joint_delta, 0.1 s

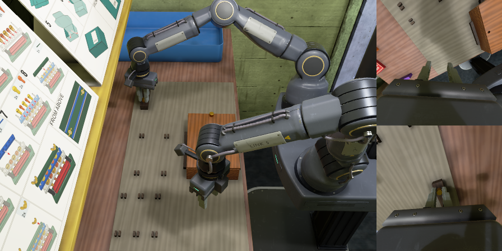R joints 9 64 21 51 -41 72 -60, 649 -215 63, 0 0 -100, 97 -25 0, 14. L joints 14 15 9 107 -26 60 -28, 412 292 179, 0 0 -100, -60 -80 0, 41. Torso joints 509. Base. Camera 453 840 1050, 2 -68 -73, -100 -2 0

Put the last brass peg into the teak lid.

R488469504505510529503486 B500500500
